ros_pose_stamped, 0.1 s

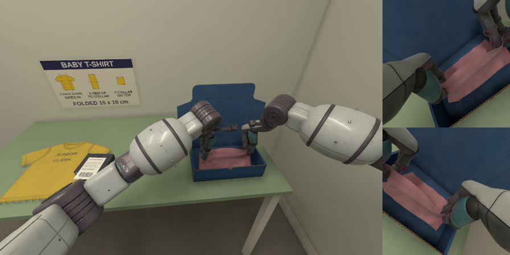R 760 -314 871, -20 -2 -98, 97 15 -20, 0, tips 20 54 152, 31 64 155, 5 57 152. L 759 -122 856, -20 3 -98, -97 12 20, 0, tips 13 -52 151, 30 -54 152, 6 -66 157. Base. Head -5 35. Camera 233 -8 1380, 82 -7 -57, -9 -100 0
right_pose: {position: {x: 0.7596, y: -0.3136, z: 0.8706}, orientation: {x: -0.648, y: -0.755, z: 0.074, w: 0.067}}
right_gripper: {position: 0.0000}
right_thumb: {thumb_x: 0.0203, thumb_y: 0.0539, thumb_z: 0.1520}
right_index: {index_x: 0.0313, index_y: 0.0642, index_z: 0.1554}
right_middle: {middle_x: 0.0047, middle_y: 0.0568, middle_z: 0.1522}
left_pose: {position: {x: 0.7587, y: -0.1218, z: 0.8565}, orientation: {x: 0.658, y: -0.746, z: -0.079, w: 0.063}}
left_gripper: {position: 0.0000}
left_thumb: {thumb_x: 0.0134, thumb_y: -0.0519, thumb_z: 0.1506}
left_index: {index_x: 0.0303, index_y: -0.0544, index_z: 0.1520}
left_middle: {middle_x: 0.0058, middle_y: -0.0664, middle_z: 0.1566}
base: {forward: 0.0000, left: 0.0000, turn_left: 0.000}
head: {pan: -0.088, tilt: 0.609}

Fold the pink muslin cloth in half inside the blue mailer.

right_pose: {position: {x: 0.7702, y: -0.3157, z: 0.8626}, orientation: {x: -0.648, y: -0.754, z: 0.083, w: 0.072}}
right_thumb: {thumb_x: 0.0254, thumb_y: 0.0810, thumb_z: 0.1392}
right_index: {index_x: 0.0282, index_y: 0.0410, index_z: 0.1449}
right_middle: {middle_x: 0.0064, middle_y: 0.0511, middle_z: 0.1485}
left_pose: {position: {x: 0.7694, y: -0.1217, z: 0.8515}, orientation: {x: 0.657, y: -0.746, z: -0.085, w: 0.069}}
left_thumb: {thumb_x: 0.0249, thumb_y: -0.0765, thumb_z: 0.1407}
left_index: {index_x: 0.0282, index_y: -0.0411, index_z: 0.1454}
left_middle: {middle_x: 0.0069, middle_y: -0.0521, middle_z: 0.1496}
